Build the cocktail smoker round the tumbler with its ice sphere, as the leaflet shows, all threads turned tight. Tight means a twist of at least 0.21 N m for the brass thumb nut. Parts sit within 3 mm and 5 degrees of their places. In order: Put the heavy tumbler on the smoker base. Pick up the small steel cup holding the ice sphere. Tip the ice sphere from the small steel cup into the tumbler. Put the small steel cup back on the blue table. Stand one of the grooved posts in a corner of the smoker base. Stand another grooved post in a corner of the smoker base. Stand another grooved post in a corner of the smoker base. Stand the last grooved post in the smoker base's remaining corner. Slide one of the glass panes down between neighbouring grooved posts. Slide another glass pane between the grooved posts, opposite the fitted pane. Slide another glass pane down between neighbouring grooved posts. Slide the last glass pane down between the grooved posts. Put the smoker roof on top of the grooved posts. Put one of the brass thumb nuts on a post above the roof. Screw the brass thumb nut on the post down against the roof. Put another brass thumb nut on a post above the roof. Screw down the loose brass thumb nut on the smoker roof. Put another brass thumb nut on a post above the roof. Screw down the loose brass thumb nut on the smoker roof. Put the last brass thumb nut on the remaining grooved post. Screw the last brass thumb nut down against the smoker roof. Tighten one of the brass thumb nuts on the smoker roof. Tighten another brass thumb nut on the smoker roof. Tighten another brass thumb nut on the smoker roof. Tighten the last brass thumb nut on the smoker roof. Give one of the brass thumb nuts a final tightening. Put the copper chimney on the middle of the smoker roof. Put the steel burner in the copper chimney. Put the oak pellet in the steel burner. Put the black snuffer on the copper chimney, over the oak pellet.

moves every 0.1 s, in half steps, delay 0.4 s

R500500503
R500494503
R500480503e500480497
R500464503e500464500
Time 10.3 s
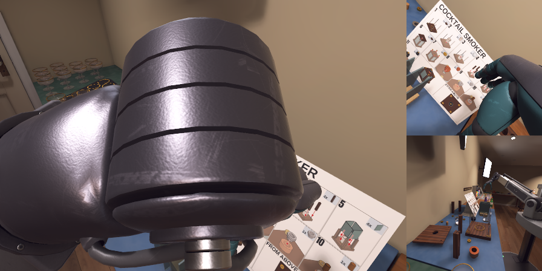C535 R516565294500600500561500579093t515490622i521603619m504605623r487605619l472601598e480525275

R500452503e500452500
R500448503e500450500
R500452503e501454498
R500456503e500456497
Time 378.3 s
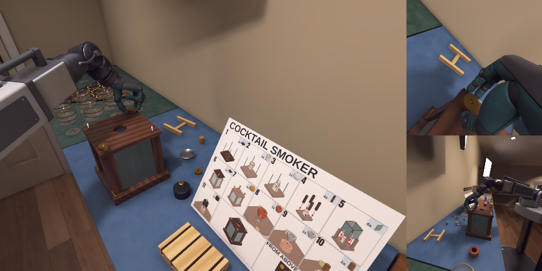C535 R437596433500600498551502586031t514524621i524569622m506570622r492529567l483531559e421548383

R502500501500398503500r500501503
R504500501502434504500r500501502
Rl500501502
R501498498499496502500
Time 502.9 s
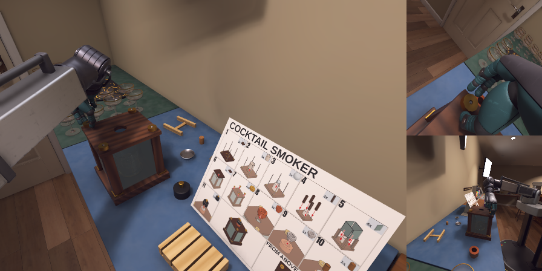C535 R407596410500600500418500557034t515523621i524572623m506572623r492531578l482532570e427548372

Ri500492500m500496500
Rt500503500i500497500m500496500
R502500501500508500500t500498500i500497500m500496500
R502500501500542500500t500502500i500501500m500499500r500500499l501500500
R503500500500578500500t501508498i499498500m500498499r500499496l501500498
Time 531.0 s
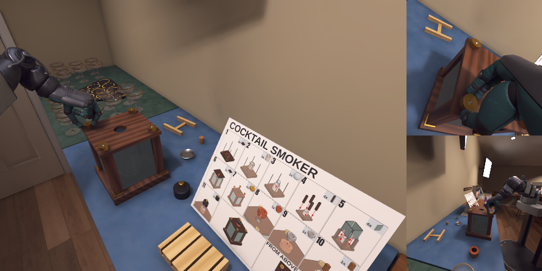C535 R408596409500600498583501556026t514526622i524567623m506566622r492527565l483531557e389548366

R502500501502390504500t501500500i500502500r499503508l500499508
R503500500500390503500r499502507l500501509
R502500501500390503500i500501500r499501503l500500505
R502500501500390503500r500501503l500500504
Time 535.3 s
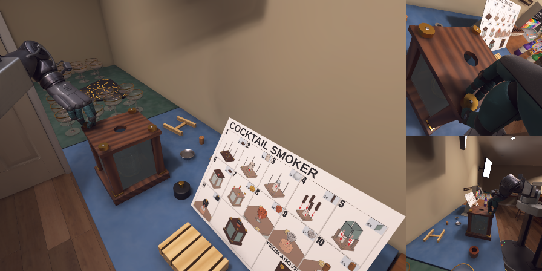C535 R407597409501600500592499460020t515529621i524564622m505564622r492528566l484531557e383548392

hold
R503498500m501494498r500500498l500501500
R503498500500494500500t501507498i499496499m500497499r500500499l500500499
R504496498499482502500t500499500i500501500m499500500r500500501l500500501
R504496498499446502500m499500500r500500501l500500501
R503498500500410500500i500501500m500501500
R503500500500392500500t499500500i500501500m501502500
R502500501502390501500t499499500i500502500m500502500
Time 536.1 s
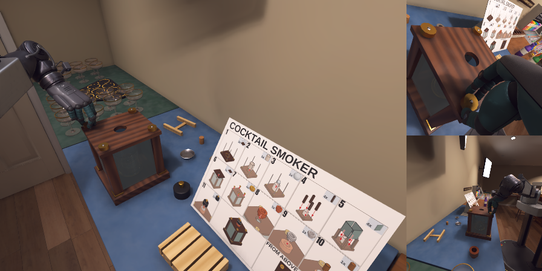C535 R407596409500600499594500466022t515528621i524564622m505564622r492528566l484531557e383548390

R502500501502388501500t499497500i500503500m500504500
R502500501502390501500
R502500501502388501500t500498500i500502500m500503500r500501503l500500502
R502500501502390501500i500503500m501503500r499502505l499500508
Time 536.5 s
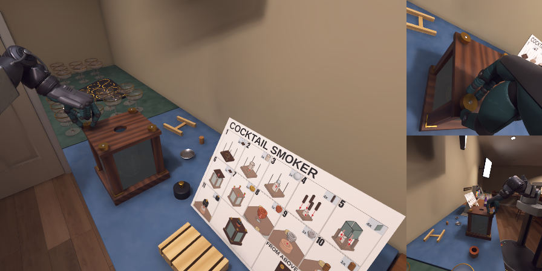C535 R407596409500600499593501538025t515526622i524566622m505566622r492528567l483531558e386548371

R503500500502390501500m501503501r500501505l499500506
R503500500503390502500r500501505
R502500501502390504500i500501501r500501503l500500502
R502500501500388503500r499502505l500501506
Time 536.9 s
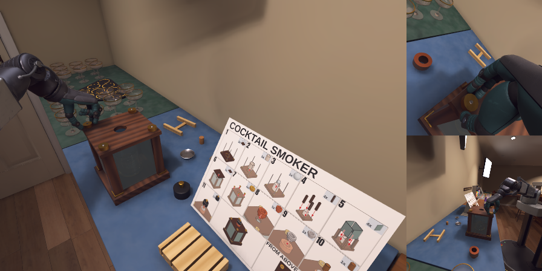C535 R407597410501600498535502594031t514523621i524569622m505569622r492529569l483531560e400548358

R502500501500390503500i500501500l500501506
R502498501499398504500l500501505
R502498501499434504500
hold
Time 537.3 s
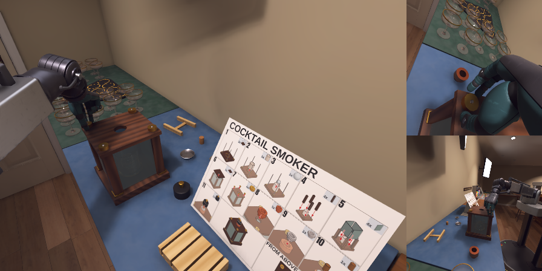C535 R407597410501600499455501589033t515523621i524571623m506572623r492530575l482531565e418548362

R503498500499496502500
R503498500
Rt500501500m500498500
Rt500504500i500496500m500495500
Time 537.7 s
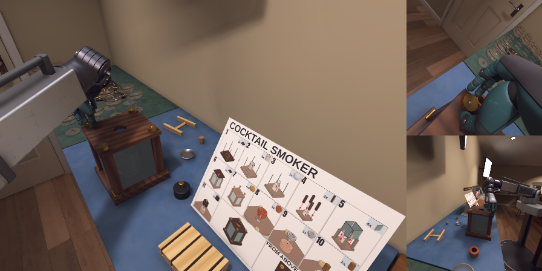C535 R407597410500600500418500558034t515523621i524572623m506572623r491531578l482532570e427548372

Ri500493500m500495500
Rt500504500i500496500m500495500
Rt500500501i500496500m500496500
Rt501500500i499500500m500499500
R500498500500504500500t501505499i499498500m500498499r500500498
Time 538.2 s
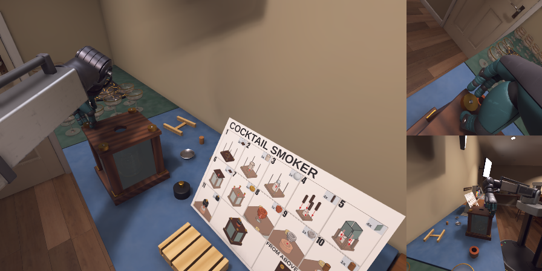C535 R407597410500600499418500558029t515525621i524570623m506569623r491531578l482532570e427548372

R502498501500524500500t501511497i499496499m500496498r500499496l501500497
R503500500500544500500t501508498i500498500m500498499l501499496
R501500498500554500500t501508498m500498499r500499496l502499496
R501498498501558498500t503509497i500498499m500497499r500499496l501499496
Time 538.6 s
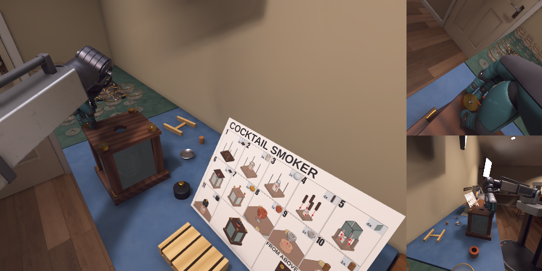C535 R407597410500600499418500558025t515526622i523566623m506565623r491531578l482532570e427548372

R503498500503556500500t504511497i500496499m500496499r500499496l501500496
R500498500502556501500t504513496m500495498r500499496l501499496
R500498500500556500500t504514496i499495499m500494498r500499496l501500496
R502498501501556498500t504516495i499494499r500499496
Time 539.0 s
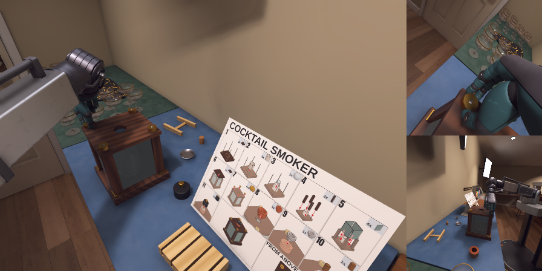C535 R407597410500600499441501581022t513527622i523565623m506564622r491530575l483531565e421548364

R502498501501558498500r500499496l500500498
R503498500500558500500t504518494i499493498m499492497r500499496l500500498
R503498500500556500500t505518494r500500496
R502498501501556498500r500500496l500501499
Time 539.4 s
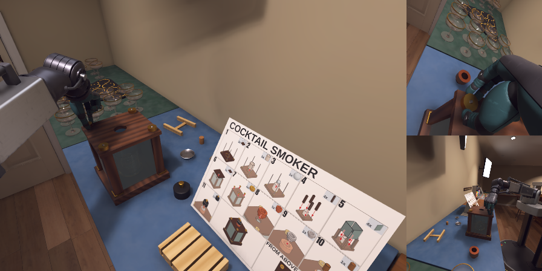C535 R407597410500600499479501598021t514528621i523564622m506563622r491529571l484530560e413548358

R502498501501556498500
R500498500501556498500
R503496500500556500500r500500497
R503496500500556500500
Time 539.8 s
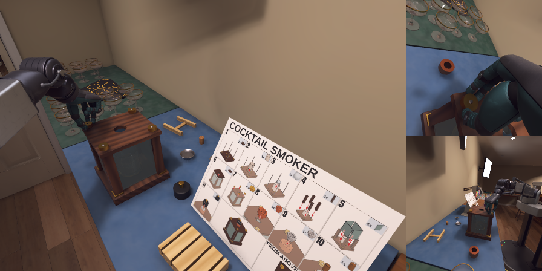C535 R407597410500600499521501598020t514528621i523564622m506563622r492528567l483530557e403548357

R502496501501556498500
R502496501501556498500
R502496501500556500500
R502496501500556500500
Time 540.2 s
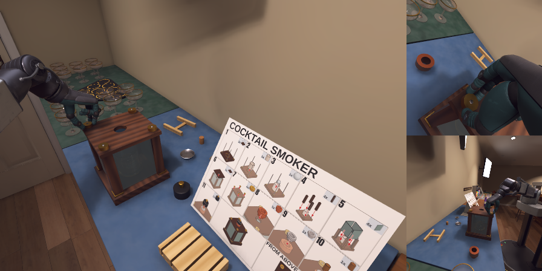C535 R408597409500600499559501581020t515528621i524564622m506563622r492528565l483531557e394548360

R502496501500556500500
R503496500500558500500
R503496500498556499500t503516495i499491498m500491497
R502496501498556499500
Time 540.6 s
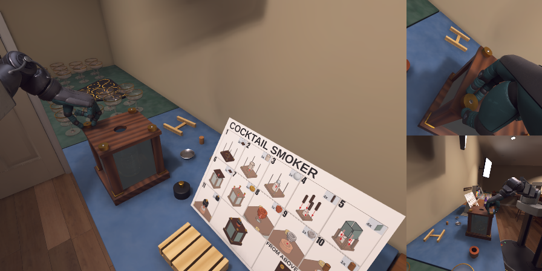C535 R407597409500600500586500551020t515529621i524564622m506563622r492528565l483531556e387548368

R502496501500558500500
R503496500500556500500
R503496500500556500500
R503496500500552500500
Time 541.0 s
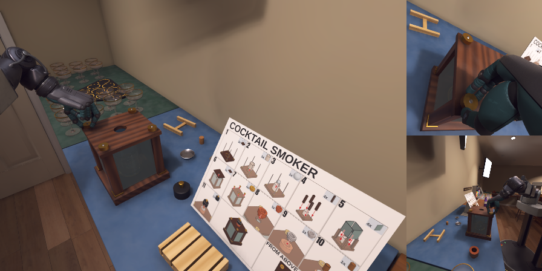C535 R407597409500600500599500511020t515529621i524564622m506563622r492528565l483531556e382548379

R503496500499534502500
hold
hold
hold
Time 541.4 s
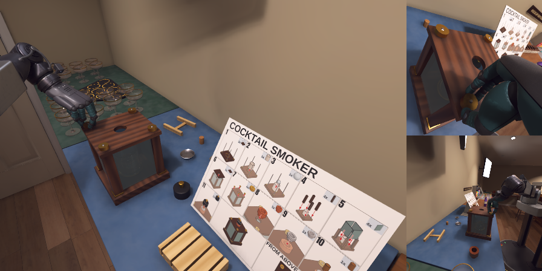C535 R407597409500600500595500470020t515529621i524564623m506563623r492528565l483531556e382548390

hold
hold
hold
hold
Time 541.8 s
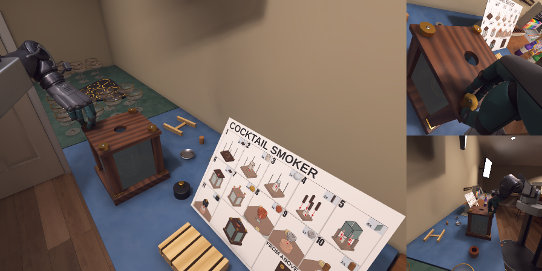C535 R407597409500600500592500461020t515529621i524564623m506563623r492528565l483531556e383548391

hold
R503496500500496500500t502512496i498493498m500493497
R503496500500482500500t501504499i499498500m500498499r500500499l501500500
R503496500500446500500t500499500i500501500m500501500r500500501l499500500
R503498502500412500500r499500500l500500501
R502498501500394500500i501501500m500501500r500500499l500500501
R502498501502390501500t499500500m500501500r500500499l501500500
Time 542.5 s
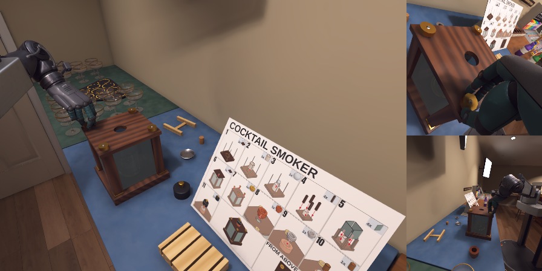C535 R407597409500600499593500464020t515528622i524564622m506563623r492528565l483531556e383548390

R503500500502388501500t500498500i500503500m500503500
R503500500502390501500t500495500i500505500m500507500r500500503l500500502
R502502501502392501500l500500508
R502502501502390501500t500498500m501504500r500502509l499501510
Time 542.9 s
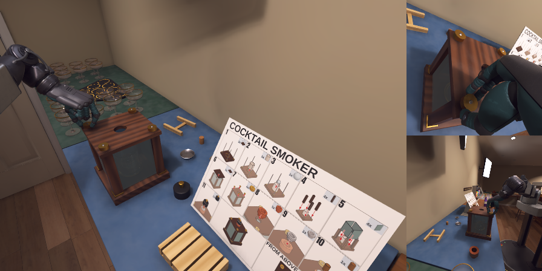C535 R407596409500600498596501528024t516527622i524566623m506565623r492528565l483531557e386548371

R502500501502390501500i499502500l500500506
R504500501500390503500r500501505l500500506
R504500501500388503500r500501503l500500504
R502500501499390504500r499501503l500501502
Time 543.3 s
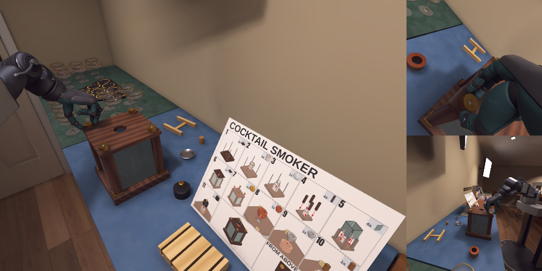C535 R407596410501600498544501590034t515522622i524571623m506572623r492528568l483531560e400548358

R502500501499390504500l500501502
R502500501499396504500r500501502l500501502
R502498501499436504500
R503498500l500501502
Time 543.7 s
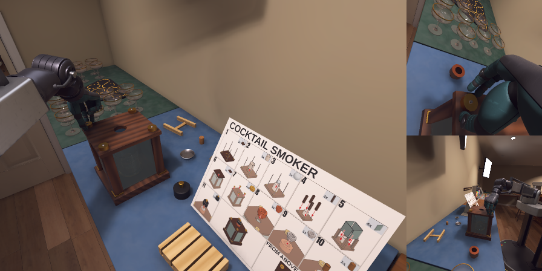C535 R407596410502600499465502594034t515523622i523572623m507572623r492530576l482531567e418548362

R501500498499496502500
hold
Rl500500501
R503498500t500502500i500499500m500498500
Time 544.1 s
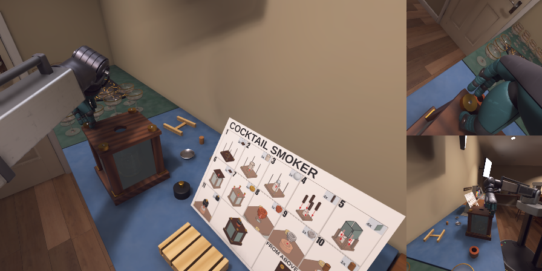C535 R407596410501600500418501558034t515523622i523572623m507572623r492531578l482532569e427548372

Rt500505500i500496500m500495500
Rm500495500
R503500500t500504500i500496500m500495500
Rt500499500i500496500m500496500
Ri500496500m500497500
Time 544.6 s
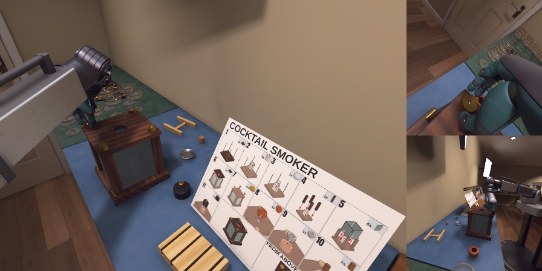C535 R407596410500600499418501557033t515523622i523572623m507571623r492531578l482533570e427548372

R501500498500506500500t500501500i501500500m500499500
R503500500500524500500t500510498i500498500m500496499r500499498l501500499
R503500500500544500500t501516496i499495499m499493497r500499496l501499496
R503498500502554501500t501511497i499497499m499495498l502499496
